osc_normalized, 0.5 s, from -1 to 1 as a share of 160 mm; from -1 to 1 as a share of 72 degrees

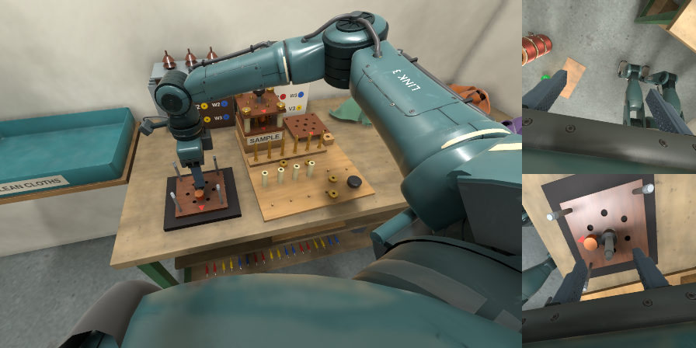R 498 -92 115, 1 0 -100, 95 -31 1, 63. L 332 365 313, 0 0 -100, 0 -100 0, 110. Base. Head -30 48. Camera 98 -39 513, 58 -34 -74, -50 -87 0

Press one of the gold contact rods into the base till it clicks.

[0.073, -0.284, 0.092, 0.003, 0.003, -0.259, 0.55, 0.000, 0.000, 0.000, 0.000, 0.000, 0.000, -1.00, 0.000, 0.000, 0.000, 0.000, 0.000]
